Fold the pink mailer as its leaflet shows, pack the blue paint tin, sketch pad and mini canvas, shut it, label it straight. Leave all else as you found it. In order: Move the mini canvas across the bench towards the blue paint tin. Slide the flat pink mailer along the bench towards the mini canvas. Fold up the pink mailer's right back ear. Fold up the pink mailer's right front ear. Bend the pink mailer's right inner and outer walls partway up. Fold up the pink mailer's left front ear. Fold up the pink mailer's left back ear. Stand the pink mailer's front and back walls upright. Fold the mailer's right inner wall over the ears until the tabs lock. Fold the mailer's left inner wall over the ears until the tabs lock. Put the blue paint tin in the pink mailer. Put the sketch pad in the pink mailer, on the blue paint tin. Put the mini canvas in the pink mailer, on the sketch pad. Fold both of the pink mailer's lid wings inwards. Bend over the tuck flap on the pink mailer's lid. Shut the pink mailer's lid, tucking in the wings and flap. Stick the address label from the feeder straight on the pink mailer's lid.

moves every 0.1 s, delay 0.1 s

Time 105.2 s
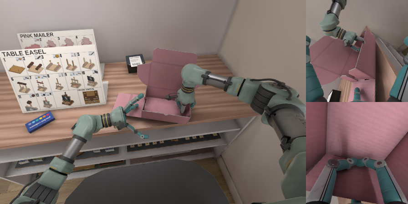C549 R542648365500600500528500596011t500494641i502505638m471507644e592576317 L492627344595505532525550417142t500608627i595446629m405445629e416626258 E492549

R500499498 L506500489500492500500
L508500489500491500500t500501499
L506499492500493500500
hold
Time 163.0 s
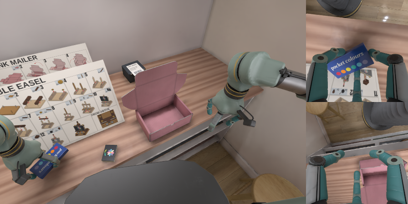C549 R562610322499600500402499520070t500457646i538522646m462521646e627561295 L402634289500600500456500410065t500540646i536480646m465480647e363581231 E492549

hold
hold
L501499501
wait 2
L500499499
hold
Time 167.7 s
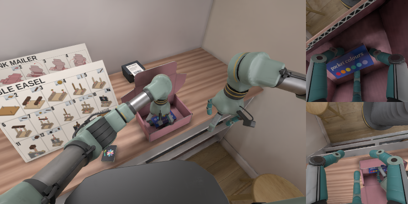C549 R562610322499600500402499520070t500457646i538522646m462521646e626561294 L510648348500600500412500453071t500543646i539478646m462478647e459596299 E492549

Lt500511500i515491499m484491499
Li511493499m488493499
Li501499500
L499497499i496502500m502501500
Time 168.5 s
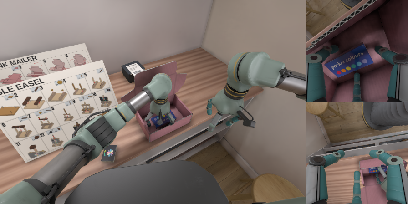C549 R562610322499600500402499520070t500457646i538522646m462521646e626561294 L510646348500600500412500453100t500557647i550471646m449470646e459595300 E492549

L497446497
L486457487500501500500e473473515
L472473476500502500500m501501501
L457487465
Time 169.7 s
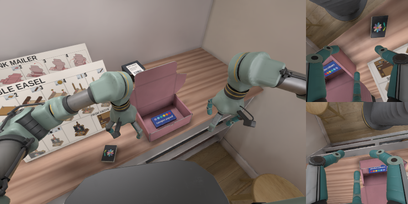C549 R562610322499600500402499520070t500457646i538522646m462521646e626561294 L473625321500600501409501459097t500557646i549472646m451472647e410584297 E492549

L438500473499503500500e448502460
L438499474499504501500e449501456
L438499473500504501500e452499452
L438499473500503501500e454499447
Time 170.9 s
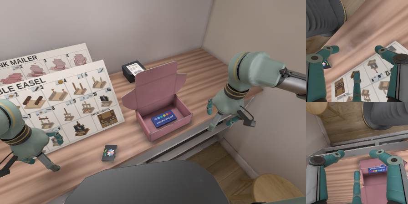C549 R562610322499600500402499520070t500457646i538522646m462521646e627561295 L407625293500600500404500470097t500557646i549472646m451472647e364579239 E492549

L439499473499503500500e484444447
L440499473499504500500e487420459
L441498475500504500500e494403473
L441498475501504500500e502408483
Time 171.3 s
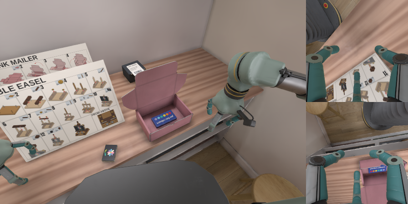C549 R562610322499600500402499520070t500457646i538522646m462521646e627561295 L385625283501600499403500474097t500557646i549472646m451472647e358559219 E492549

L441497475501504501500e507429489
L439497475501503501500e507456488
L438499476501503500500e506475489
L437501481501503500500e502494493
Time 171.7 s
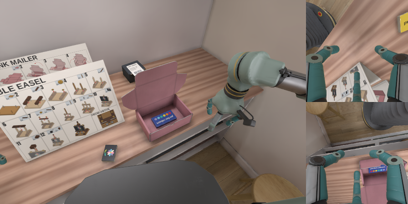C549 R562610322499600500402499520070t500457646i538522646m462521646e626561295 L363625274500600500402500479097t500557646i549472646m451472647e359531213 E492549

L436502486500504500500
L436502491500504500500
L436502493500504500500
L436503493500503501500
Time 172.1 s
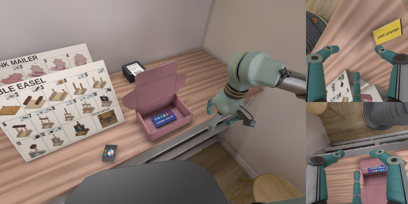C549 R562610323499600500402499520070t500457646i538522646m462521646e627561295 L340626269501600500402501482097t500557646i549472646m451472647e359531211 E492549

L436503493500503501500
L441507494500503501500
L450514494500503501500
L468529495
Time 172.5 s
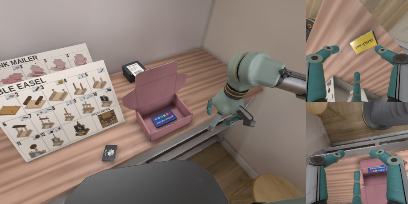C549 R562610322499600500402499520070t500457646i538522646m462521646e627561295 L317628267501600500401501486097t500557646i549472646m451472647e358544215 E492549

L485539497
L497533499
hold
L501502499
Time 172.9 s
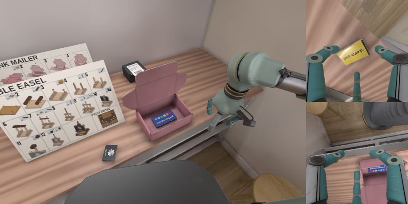C549 R562610322499600500402499520070t500457646i538522646m462521646e627561295 L309640266501600500401501488097t500557646i549472646m451472647e358560220 E492549

hold
hold
hold
hold
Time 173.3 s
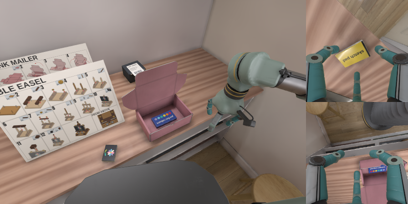C549 R562610322499600500402499520070t500457646i538522646m462521646e627561295 L308641266500600500401500488097t500557646i549472646m451472647e358560220 E492549

hold
hold
L502497499
hold
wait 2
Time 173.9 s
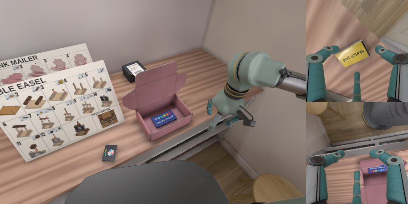C549 R562610322499600500402499520070t500457646i538522646m462521646e627561295 L309640266500600500401500488097t500557646i549472646m451472647e358560220 E492549

L503507499t500497500i497502500m502501500
L505515500t500495500i495503500m504502500
L506518500
L504514500i495503500m504502500
L502510499t500497500i495503500m504502500
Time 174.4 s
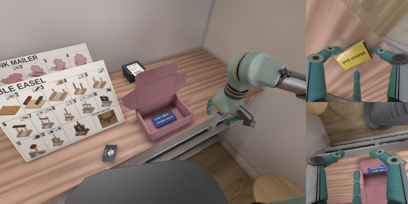C549 R562610322499600500402499520070t500457646i538522646m462521646e627561295 L310645266500600500401500488089t500553646i545474646m454473647e358562220 E492549

L501508499t500497500i495503500m504503500
L501505499500501500500t500495500i496502500m504503500
Lt500495500i496502500m504503500
Lt500495500i496502500m504502500
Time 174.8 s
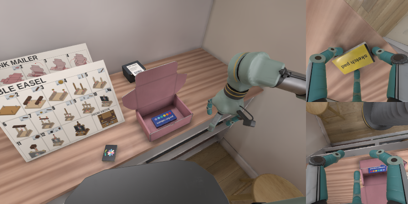C549 R562610322499600500402499520070t500457646i538522646m462521646e627561295 L310649266500600500401500488080t500549646i540477646m458476647e359565221 E492549

Lt500495500i496502500m504502500
Lt500495500i496502500m505502500
Lt500501500i496502500m505503500
Lt500502500i500501500m505503500
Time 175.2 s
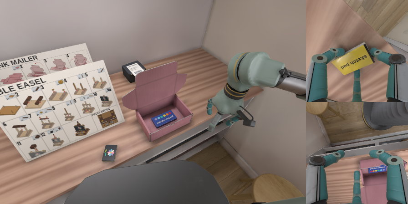C549 R562610322499600500402499520070t500457646i538522646m462521646e627561295 L310649266500600500401500489070t500544647i536479646m462478647e359566221 E492549

Lt500499500m501501500
Lt500493499i493504499m507504498
Lt500487498i486507497m513507496
Lt500485497i481510495m518510494
hold
L502496499
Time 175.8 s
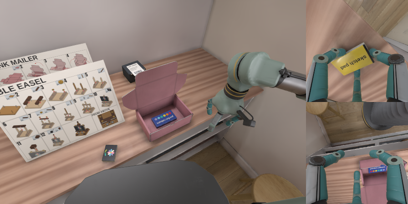C549 R562610322499600500402499520070t500457646i538522646m462521646e627561295 L310649266500600500401500489064t500542646i535480646m466481646e359566221 E492549

L501491499m517509495
L501480499
L501469499
L502461499
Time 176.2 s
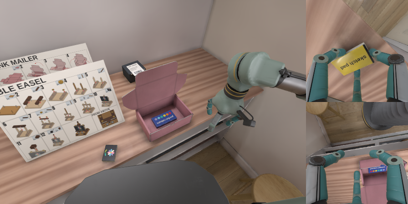C549 R562610322499600500402499520070t500457646i538522646m462521646e627561295 L310645266500600500401500489064t500541646i534480646m466481646e359564221 E492549

L502461499
L501472499
L501486499
hold
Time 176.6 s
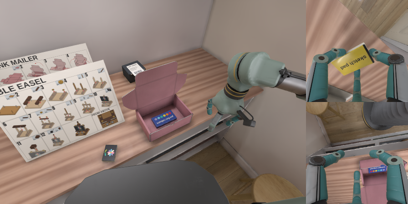C549 R562610322499600500402499520070t500457646i538522646m462521646e627561295 L310634266500600500401500489064t500541646i534480646m466481646e357555218 E492549

hold
L518485501501499500500
L538473502501498500500
L556470503500497500500
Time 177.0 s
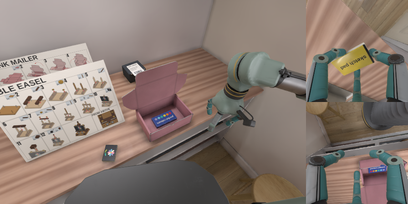C549 R563610322500600500402500520070t500457646i538522646m462521646e627561295 L313632267500600500401500488064t500541646i534480646m466481646e358553217 E492549

L564481502500497500500
L567491503500497499500
L566496504500497499500e505476495
L566497505500497499500m517508495
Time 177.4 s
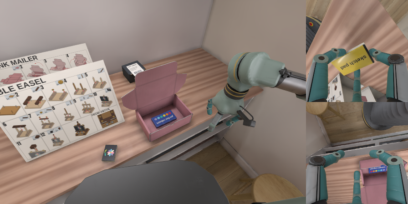C549 R562610322499600500402499520070t500457646i538522646m462521646e627561295 L334626268499600500401499484064t500541646i534480646m466481646e359532213 E492549

L565497507500497499500
L564497511500497499500
L563497517500497499500
L563498522500496499500
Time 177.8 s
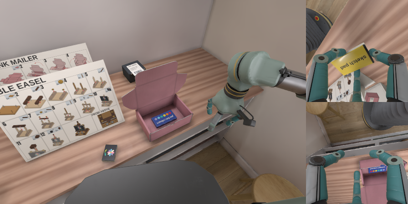C549 R562610322499600500402499520070t500457646i538522646m462521646e627561295 L357625272500600500402500481064t500541646i535480646m466481646e360527213 E492549

L561499523
L556499521500497499500e492569510
L548499518500497500500e496590507
L545498517501496500500e504598515
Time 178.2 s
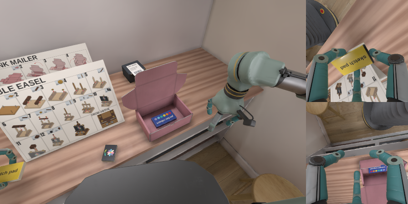C549 R562610322499600500402499520070t500457646i538522646m462521646e626561295 L379625280500600499403500477064t500541646i535480646m466480646e357539217 E492549

L549498520501497500500
L556499523500497500500
L560498526500497500500
L561498526500497501500
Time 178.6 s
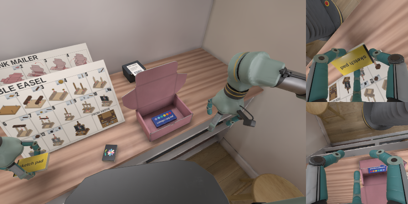C549 R562610322499600500402499520070t500457646i538522646m462521646e627561295 L397625288501600500404501473064t500541646i535480646m466480646e360571225 E492549

L560498525500497501500
L560498524500497500500
L560498524500497499500e529516564
L560498524500496499500e534513563
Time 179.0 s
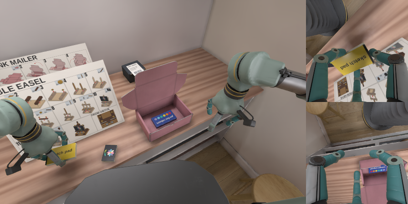C549 R562610322499600500402499520070t500457646i538522646m462521646e626561295 L418625297500600500405500470064t500541646i535480646m466480646e367581248 E492549

L560498524501496500500e538510562
L560498524501496500500i482508494m517507495e541505560
L560498524501497500500e544503557
L560498524500497499500e547502552
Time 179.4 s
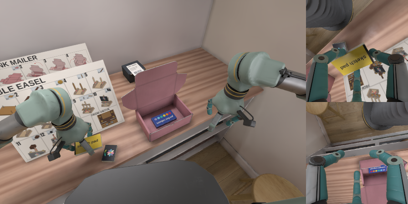C549 R562610322499600500402499520070t500457646i538522646m462521646e626561294 L440625306500600500406500466064t500541646i534480646m466480646e379585270 E492549

L560498524500497499500e550501548
L560498524500497499500e553500544
L560499524501497500500e555501540
L559498524501496500500e556501535
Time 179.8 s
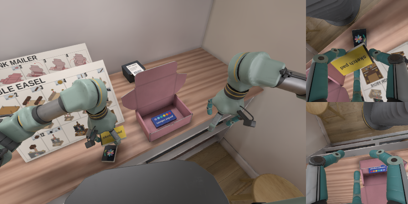C549 R562610322499600500402499520070t500457646i538522646m462521646e626561294 L462625315500600500407500462064t500541646i534480646m466480646e397585288 E492549

L558498525e557501530
L556498528500497499500e558501525
L554498533500497499500e559502520
L551498536501496499500e560502516
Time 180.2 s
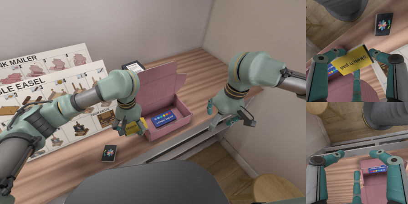C549 R562610322499600500402499520070t500457646i538522646m462521646e626560294 L483625325499600499409499459064t500541646i534480646m466480646e417584300 E492549

L550498539501497499500e563501513
L549498540501497499500e566501509
L549498541501497499500
L545503536501497499500
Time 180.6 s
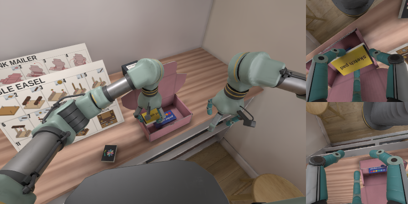C549 R562610322499600500402499520070t500457646i538522646m462521646e626561294 L501625340500600499411500455064t500541646i534480646m466480646e439584306 E492549

L532517525501498500500
L517532513
L504541505
L499541501
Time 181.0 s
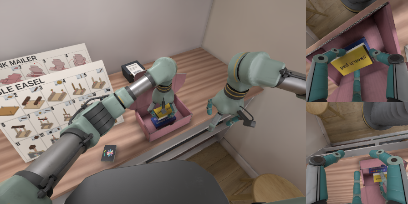C549 R562610322499600500402499520070t500457646i538522646m462521646e625560294 L512632349500600499412499453064t500541646i534480646m466480646e458585305 E492549

L498531499
L498519498
hold
hold
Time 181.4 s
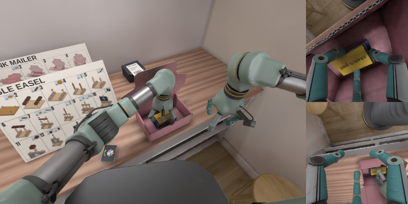C549 R562610322499600500402499520070t500457646i538522646m462521646e626560294 L513643349500600500412500453064t500541646i534480646m466480646e461592301 E492549

L499498499
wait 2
Lt500492498i488506497m512505498
Lt500498500i497501500m503501500
Lt500501500i501500500m499500500
Lt500503500i502499500m498499500
Lt500504500i503499500m497498500
